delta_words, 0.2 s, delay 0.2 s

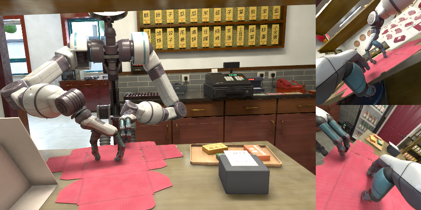R -211 363 851, 1 100 -1, 100 -1 -7, 60, tips 21 17 153, 30 98 155, 6 98 154. L -163 369 1025, 8 77 -63, -10 64 76, 60, tips 22 -17 154, 30 -98 155, 6 -98 154. Base. Camera 386, -1 19 98, 100 4 0

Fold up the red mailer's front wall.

R left 1 down 15 tipright 1 close 1t500501500i500500500 L right 5 up 17 near 26 tipaway 0 open 1t500500500i500500500m500500500 B500500500
